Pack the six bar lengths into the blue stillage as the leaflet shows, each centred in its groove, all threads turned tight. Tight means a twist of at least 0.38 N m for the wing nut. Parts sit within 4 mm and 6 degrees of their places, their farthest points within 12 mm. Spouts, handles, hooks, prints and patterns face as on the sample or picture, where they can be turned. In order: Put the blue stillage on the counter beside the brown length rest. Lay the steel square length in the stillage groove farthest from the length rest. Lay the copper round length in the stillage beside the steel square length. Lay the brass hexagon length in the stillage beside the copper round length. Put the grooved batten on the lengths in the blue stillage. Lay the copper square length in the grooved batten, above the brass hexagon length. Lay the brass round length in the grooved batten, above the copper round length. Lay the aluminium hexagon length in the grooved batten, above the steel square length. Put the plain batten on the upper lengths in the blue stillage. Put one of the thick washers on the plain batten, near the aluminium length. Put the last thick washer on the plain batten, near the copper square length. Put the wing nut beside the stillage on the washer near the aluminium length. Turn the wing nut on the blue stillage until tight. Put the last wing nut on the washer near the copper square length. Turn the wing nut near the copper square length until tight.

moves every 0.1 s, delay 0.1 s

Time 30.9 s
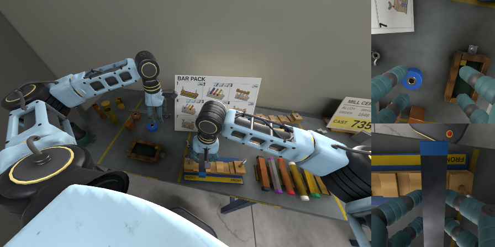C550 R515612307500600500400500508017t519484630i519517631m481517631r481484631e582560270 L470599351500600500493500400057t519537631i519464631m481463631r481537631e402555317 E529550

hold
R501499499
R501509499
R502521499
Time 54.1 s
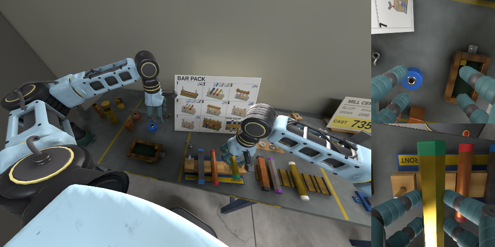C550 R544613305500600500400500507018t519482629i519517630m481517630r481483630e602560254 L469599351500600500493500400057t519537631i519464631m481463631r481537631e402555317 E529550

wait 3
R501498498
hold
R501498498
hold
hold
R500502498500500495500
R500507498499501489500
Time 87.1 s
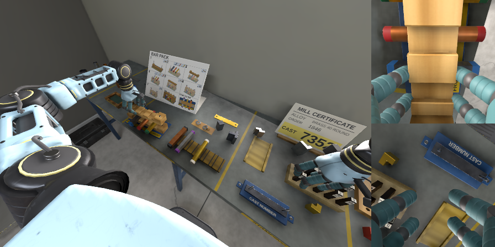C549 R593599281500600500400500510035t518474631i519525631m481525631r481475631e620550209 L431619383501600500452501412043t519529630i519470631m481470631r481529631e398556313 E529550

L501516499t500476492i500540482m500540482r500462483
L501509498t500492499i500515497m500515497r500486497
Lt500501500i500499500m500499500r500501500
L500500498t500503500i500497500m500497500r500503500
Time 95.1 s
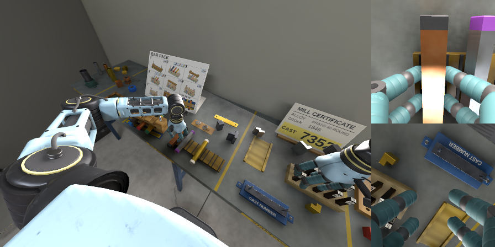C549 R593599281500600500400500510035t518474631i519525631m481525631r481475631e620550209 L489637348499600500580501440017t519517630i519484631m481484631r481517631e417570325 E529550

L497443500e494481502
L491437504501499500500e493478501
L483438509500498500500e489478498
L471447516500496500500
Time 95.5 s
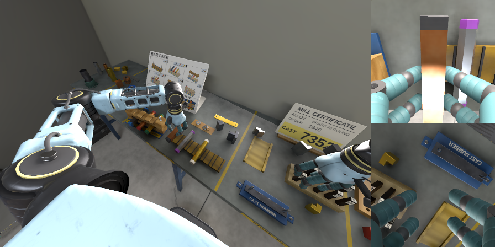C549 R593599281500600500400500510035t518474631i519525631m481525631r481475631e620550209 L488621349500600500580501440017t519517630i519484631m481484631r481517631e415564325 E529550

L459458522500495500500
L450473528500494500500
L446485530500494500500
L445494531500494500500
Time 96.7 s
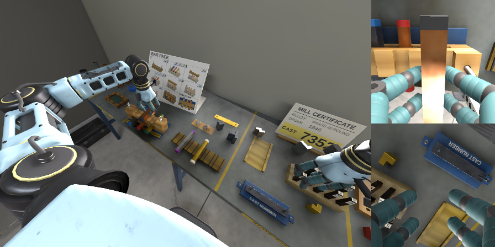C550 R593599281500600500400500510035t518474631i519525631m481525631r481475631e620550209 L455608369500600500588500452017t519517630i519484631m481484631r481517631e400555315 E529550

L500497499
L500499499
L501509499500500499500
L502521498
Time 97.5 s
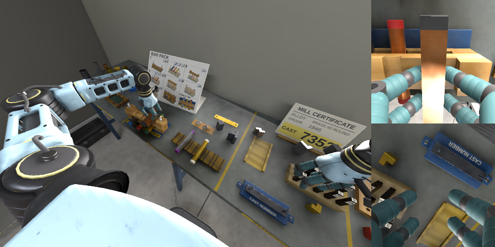C550 R593599281500600500400500510035t518474631i519525631m481525631r481475631e620550209 L455618369500600500588500452017t519517630i519484631m481484631r481517631e400557315 E529550

L500510498
L500505498t500476489i500536478m500535478r500464478
L500500498t500492497i500514495m500513495r500486495
Lt500501500i500499500m500499500r500501500
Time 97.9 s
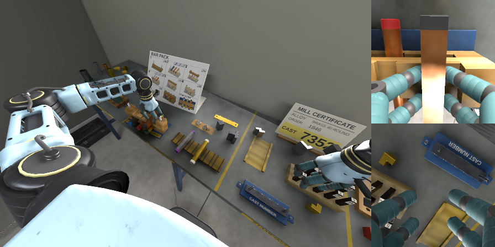C549 R593599281500600500400500510035t518474631i519525631m481525631r481475631e620550209 L455622369500600500588500452017t519517630i519484631m481483631r481517631e400558315 E529550

L500499499t500502500i500498500m500498500r500502500
hold
hold
hold
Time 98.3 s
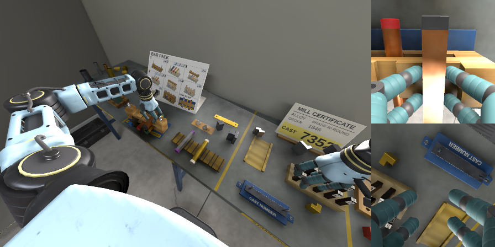C549 R593599281500600500400500510035t518474631i519525631m481525631r481475631e620550209 L455622369500600500588500452022t519520630i519481631m481481631r481520631e400558316 E529550

hold
L499498499
Lt500499499
hold
Lr500499499
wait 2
L499486499t500498500
L502473498t500499500i500499500m500499500
L513463492r500499500
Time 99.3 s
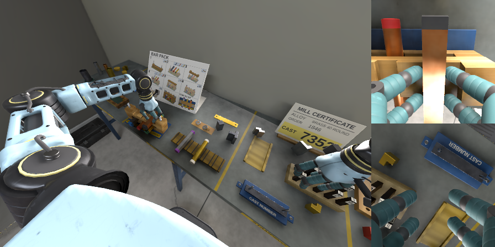C549 R593599281500600500400500510035t518474631i519525631m481525631r481475631e620550209 L455621369500600500588500452023t519520630i519481631m481481631r481520630e400558315 E529550

L528462484500501500500t500501500i500497500m500498500r500501500
L544470476500502500500t500502501m500498500r500502501
L554481471500503500500t500503501m500498500r500503501e521503519
L559490469500503500500
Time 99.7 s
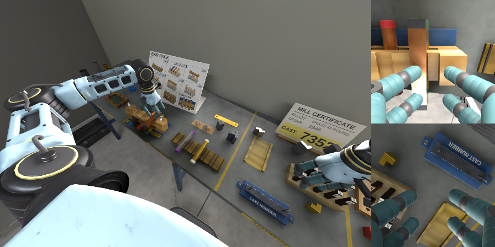C549 R593599281500600500400500510035t518474631i519525631m481525631r481475631e620550210 L462609365500600500587500451025t519520630i519479631m481479631r481520630e402557317 E529550

L561495467499503500500i500499500
L561498466499503500500
L561499466499503500500
L561500466500503500500
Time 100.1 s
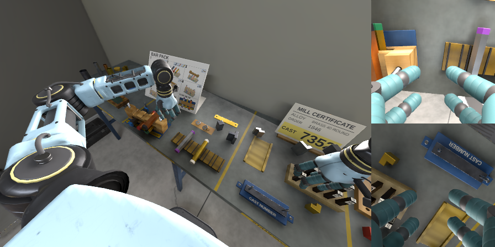C549 R593599281500600500400500510035t518474631i519525631m481525631r481475631e620550209 L482607355500600500585500448028t519522631i519478631m481478631r481522631e412559325 E529550

L561501467500503499500e549509521
L561504467500503499500e551509518
L560509467500503499500e554508515
L555518469500503500500
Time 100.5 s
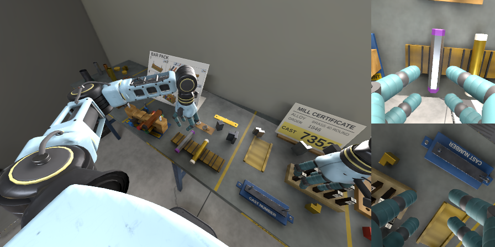C549 R593599281500600500401500510035t518474631i519525631m481525631r481475631e620550209 L502607344500600500584500445028t519522631i519478631m481478631r481522631e427563332 E529550

L548527473500503499500
L534532481500502499500
L520532488
L508523494
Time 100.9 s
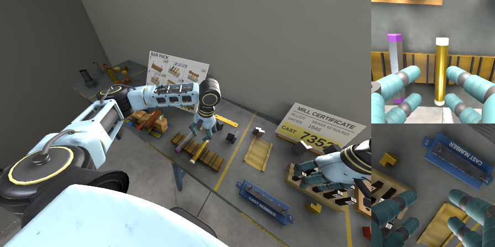C549 R593599281500600500400500510035t518474631i519525631m481525631r481475631e620550209 L519615335499600500582501442028t519522631i519478631m481478631r481522631e442567334 E529550

hold
L499504499
hold
hold
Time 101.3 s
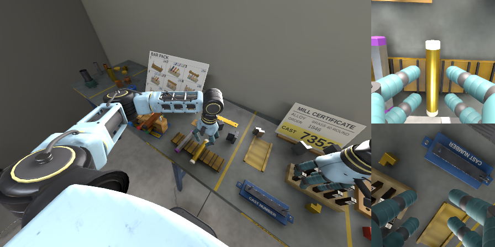C549 R593599281500600500400500510035t518474631i519525631m481525631r481475631e620550209 L521621333500600500582500442028t519522631i519478631m481478631r481522631e445570333 E529550

hold
L495507494
L491515488
L487524483
L486529481
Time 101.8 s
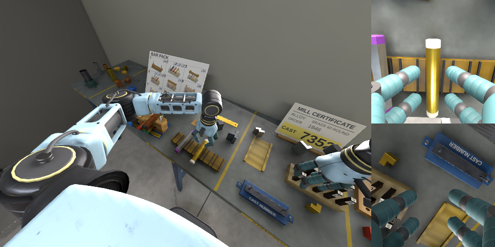C549 R593599281500600500400500510035t518474631i519525631m481525631r481475631e620550209 L520623332500600500582500442028t519522631i519478631m481478631r481522631e443571333 E529550

L489530486
L494528491
L497524496
L499518499
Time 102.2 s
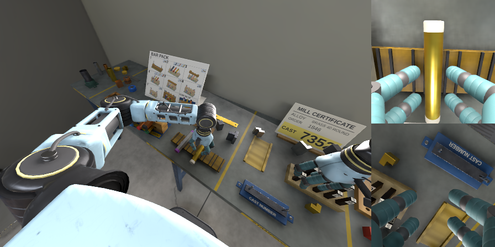C549 R593599281500600500400500510035t518474631i519525631m481525631r481475631e620550209 L517633327500600500582500442028t519522631i519478631m481478631r481522631e440575331 E529550

L499512499
hold
hold
hold
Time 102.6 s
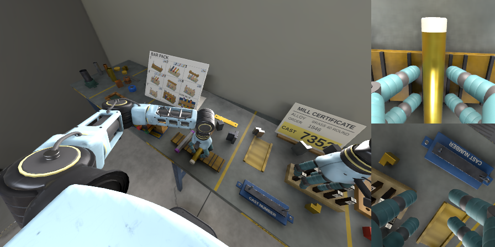C549 R593599281500600500400500510035t518474631i519525631m481525631r481475631e620550209 L516637327500600500582500442028t519522631i519478631m481478631r481522631e440577331 E529550

Lt500496500i500505500m500505500r500495500
hold
Lt500496500i500505500r500495500
Lt500501500i500501500m500499500r500495500
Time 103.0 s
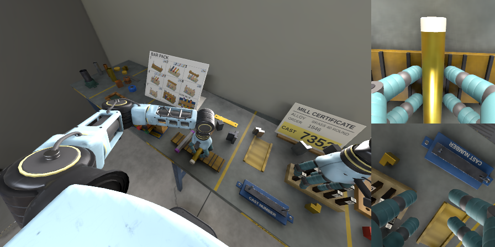C549 R593599281500600500400500510035t518474631i519525631m481525631r481475631e620550210 L517637327500600500582500442023t519520631i519481631m481481631r481519631e440577331 E529550

Li500499500m500499500r500497500
Lt500488495i500519492m500519492r500481492
Lt500475488i500537479m500537479r500464479
Lt500467481i500545467m500545467r500454465
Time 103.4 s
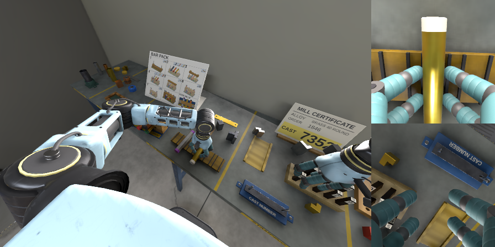C549 R593599281500600500400500510035t518474631i519525631m481525631r481475631e620550210 L517637327500600500582500442019t519519630i519484630m481483630r481518631e440577331 E529550

Lt500468482i500542469m500543469
Lr500455466
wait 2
L497487501
L497473501e500489504
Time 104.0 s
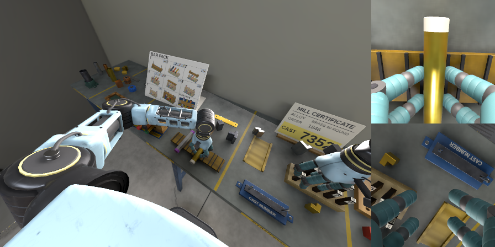C549 R593599281500600500400500510035t518474631i519525631m481525631r481475631e620550210 L517637327500600500581500442017t519518630i519485630m481484630r481517631e440577331 E529550

L496454502e498480507
L494442502
L487436507
L477438514500499500500
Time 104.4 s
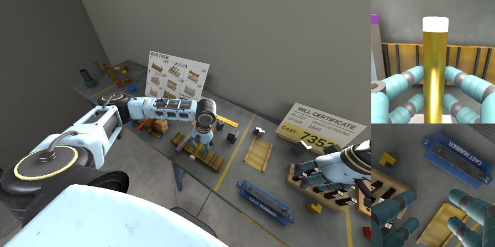C549 R593599281500600500401500510035t518474631i519525631m481525631r481475631e620550209 L516624327500600500582500442017t519517630i519485630m481484630r481517631e439572332 E529550

L465449522
L454461528500498500500
L447475533500497501500
L443484535
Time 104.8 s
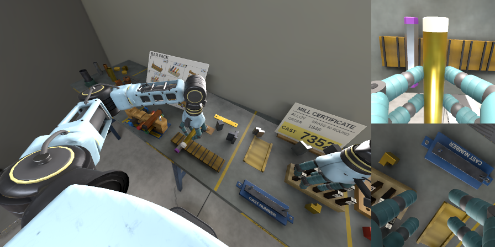C549 R593599281500600500400500510035t518474631i519525631m481525631r481475631e620550209 L504608335501600500582499443017t519517630i519485630m481484630r481517631e430565332 E529550

L442491536500497501500
L442495536
L442497536501497500500
L442498536
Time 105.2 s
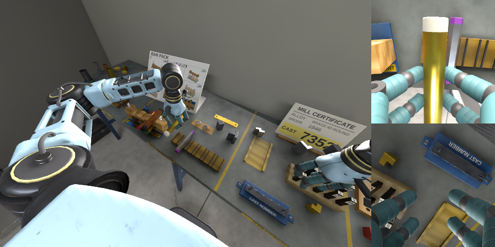C549 R593599281500600500400500510035t518474631i519525631m481525631r481475631e620550209 L486606347500600499584500446017t519517630i519485630m481484630r481517631e415561326 E529550

L442498536501497500500
L442498536
L442498536500497501500
L443498536500497501500
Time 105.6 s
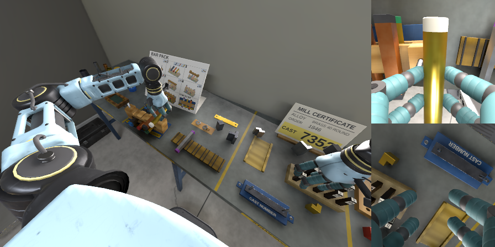C549 R593599281500600500400500510035t518474631i519525631m481525631r481475631e620550209 L467606360501600500586499448017t519517630i519485630m481484630r481517631e404557319 E529550

L444499535
L447501533501498501500
L455504527501498500500
L466506520
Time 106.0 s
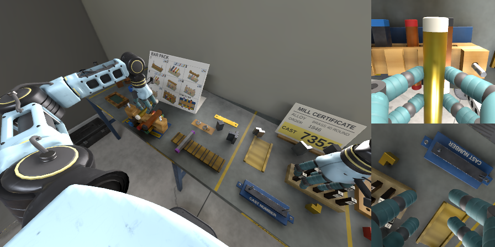C550 R593599281500600500400500510035t518474631i519525631m481525631r481475631e620550209 L449607372500600499587499451017t519517630i519485630m481484630r481517631e399555314 E529550

L480504511
L491501504501499501500
hold
hold
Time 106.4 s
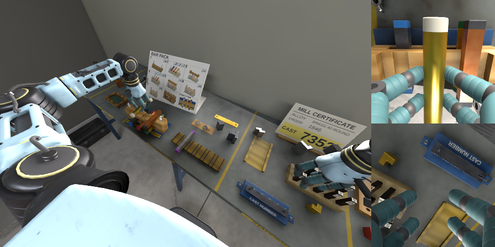C550 R593599281500600500400500510035t518474631i519525631m481525631r481475631e621550209 L442609376500600500588499452017t519517630i519485630m481484630r481517631e398555313 E529550

hold
hold
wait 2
L502497498
hold
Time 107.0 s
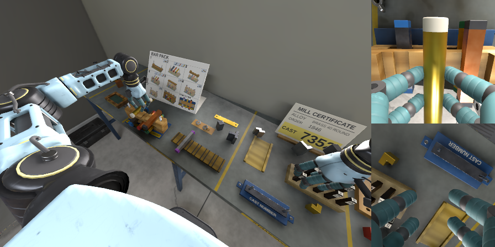C550 R593599281500600500400500510035t518474631i519525631m481525631r481475631e620550209 L442609376500600500588500452017t519517630i519485630m481484630r481517631e398555313 E529550

hold
hold
hold
L501509498
L501521498500499500500
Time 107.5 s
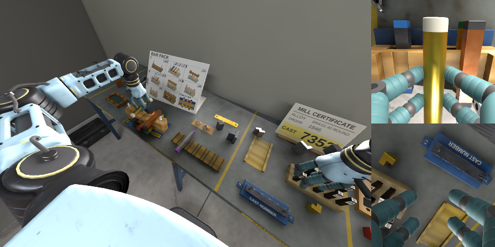C550 R593599281500600500400500510035t518474631i519525631m481525631r481475631e620550209 L442609376500600500588500452017t519517630i519485630m481484630r481517631e398555313 E529550

L501529498
L501529498
L501523498
L500519498t500476488i500534479m500534479r500463476
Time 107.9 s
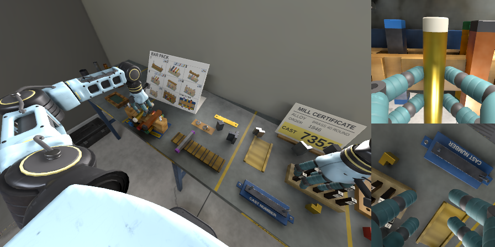C550 R593599281500600500400500510035t518474631i519525631m481525631r481475631e620550209 L443618376500600500588500453017t519517630i519485630m481484630r481517631e398556313 E529550

L500511498t500491497i500513495m500513495r500486495
Lt500501500i500499500m500499500r500501500
Lt500502500i500498500m500498500r500502500
Lr500502500
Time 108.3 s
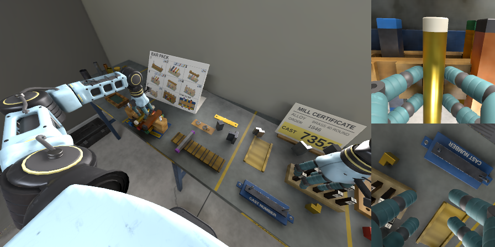C549 R593599281500600500401500510035t518474631i519525631m481525631r481475631e620550209 L443622376500600500588500453021t519519630i519482631m481482631r481518631e399557314 E529550

hold
hold
Lr500501500
hold
Lr500502500
Lm500501499
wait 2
Lr500501501
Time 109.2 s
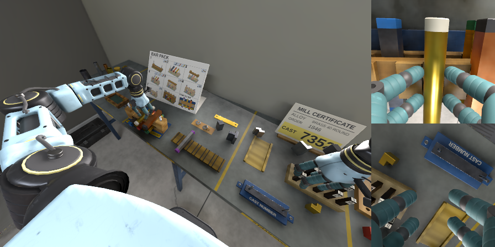C549 R593599281500600500400500510035t518474631i519525631m481525631r481475631e620550210 L443622376500600500588500453022t519520630i519482630m481482630r481520631e399557314 E529550

hold
L500500499
hold
Lm500500501
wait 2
L499489499
L501477498t500502500i500498500m500499500r500503501
L510465494t500501500i500496500m500497500r500504500e500492502
L522461489500502500500t500502501i500495500m500496500e502491504
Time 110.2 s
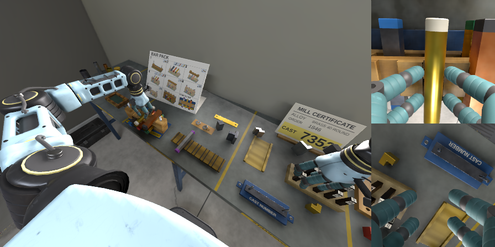C549 R593599281500600500400500510035t518474631i519525631m481525631r481475631e620550209 L443619376500600500588500453022t519520630i519482630m481481631r481521631e398557314 E529550

L537467482500503500500t500502501e507497507
L548477477500504500500t500502501i500497501m500497500e512503512
L555487474500504500500e516505516
L558493473500504500500t500501500
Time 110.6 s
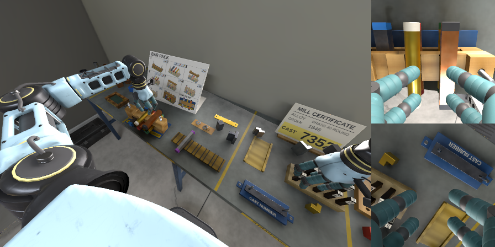C549 R593599281500600500400500510035t518474631i519525631m481525631r481475631e620550210 L452609372500600500587500451029t519522631i519477631m481477631r481524631e400555316 E529550

L558497473500504500500
L558498472500504500500t500501500
L558500472499504499500
L558501472499504499500
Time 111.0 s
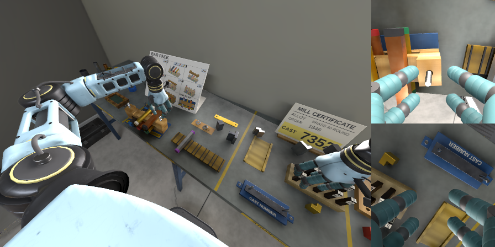C549 R593599281500600500400500510035t518474631i519525631m481525631r481475631e620550209 L471607363499600501585501447031t519523631i519476631m481476631r481524631e407558322 E529550

L558505472499505499500
L556510473500505500500
L552519475
L545527478500503499500
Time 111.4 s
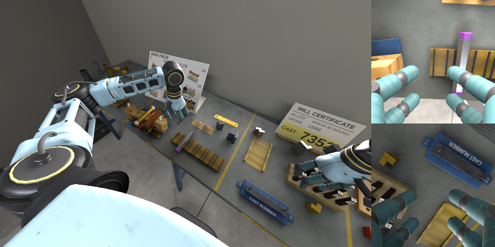C549 R593599281500600500401500510035t518474631i519525631m481525631r481475631e620550209 L491608354499600500582501442032t519524631i519476631m481476631r481524631e419562328 E529550

L531531484500502499500
L517530490
L507520496
L501511498
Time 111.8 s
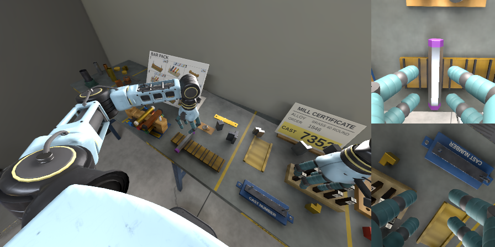C549 R593599281500600500400500510035t518474631i519525631m481525631r481475631e620550209 L503618348499600500580501440032t519524631i519476631m481476631r481524631e428567331 E529550

hold
hold
hold
hold
